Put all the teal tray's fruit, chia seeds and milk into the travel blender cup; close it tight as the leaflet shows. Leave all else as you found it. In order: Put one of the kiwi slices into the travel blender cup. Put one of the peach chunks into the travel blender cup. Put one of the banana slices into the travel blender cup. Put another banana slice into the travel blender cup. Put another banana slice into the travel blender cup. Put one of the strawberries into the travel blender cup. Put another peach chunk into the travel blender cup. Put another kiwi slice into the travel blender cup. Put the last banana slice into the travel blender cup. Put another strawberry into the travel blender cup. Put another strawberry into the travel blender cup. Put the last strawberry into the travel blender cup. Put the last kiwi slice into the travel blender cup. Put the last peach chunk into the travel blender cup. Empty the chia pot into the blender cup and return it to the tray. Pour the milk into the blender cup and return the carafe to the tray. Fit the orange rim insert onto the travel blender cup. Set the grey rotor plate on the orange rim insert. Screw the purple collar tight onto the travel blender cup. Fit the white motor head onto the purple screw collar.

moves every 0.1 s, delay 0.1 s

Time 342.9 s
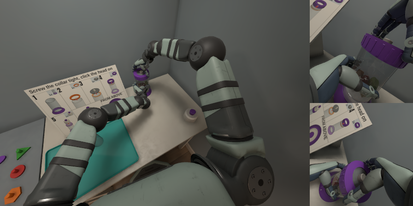C554 R478609386501600499415501553081t513486602i518594601m503595603r489592601e536540317 L476632385532525591594500467081t513511603i517412605m503414606r490414603e446584289 E480554

R498503501500550500500
R499503501501552499500
R500503501501552499500t499520505r500496501
R501503502501552499500 Lt501480503r500503500
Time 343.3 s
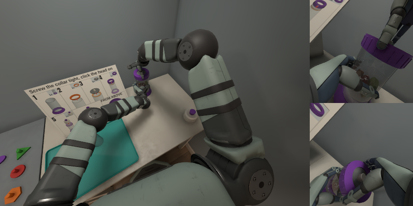C554 R477609387501600499471501596081t513485602i518594601m504595603r490592601e526534310 L476632385532525591594500467081t513511603i517412605m503414606r490414603e446584289 E480554

R502503502501551499500
R503503501501542499500
R504503501501532499500
R502503499501521500500
